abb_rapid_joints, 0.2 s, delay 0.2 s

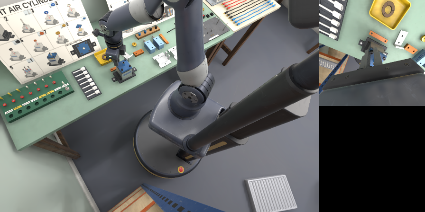R joints -1 31 103 1 47 -22, 444 9 898, 0 1 -100, 38 -92 -1, 13. Torso joints 490. Base. Camera 75 399 1608, 10 -40 -91, -85 -51 13
MoveAbsJ [-1.0,30.8,102.5,0.5,46.7,-21.8], vmax, fine, tool0;
g_MoveTo 12.7;
Set_torso [490.5];
Set_base [0.0,0.0,0.0];

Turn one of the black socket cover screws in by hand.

MoveAbsJ [-1.5,29.2,105.2,0.1,45.1,-20.8], vmax, fine, tool0;
g_MoveTo 11.6;
Set_base [0.1,-0.2,-0.1];
